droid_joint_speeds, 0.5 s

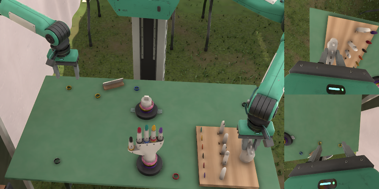R joints 82 62 -96 128 -101 82 -117, 435 -259 172, -1 1 -100, 8 -100 -1, 70. L joints 81 59 -101 81 -93 72 29, 626 466 100, 0 2 -100, 9 -100 -2, 26. Torso joints 666. Base. Camera 1388 207 1094, -69 -12 -71, -16 99 -1

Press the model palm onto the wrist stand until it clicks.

[0.00, 0.00, 0.00, 0.00, 0.00, 0.00, 0.00, 0.37, 0.26, 0.09, 0.02, 0.34, 0.05, 0.25, -0.04, 1.00, 0.000, 0.000, 0.000, 0.000]
